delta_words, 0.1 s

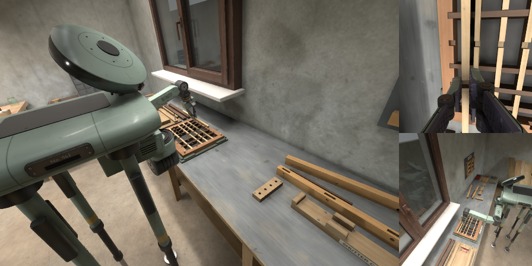R -106 560 1152, 20 97 14, -81 24 -54, 9. Base. Camera 672, -6 52 85, 99 12 0

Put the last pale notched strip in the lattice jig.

R left 36 down 1 near 48 tipnear 4 tipleft 6 close 9 B500500500
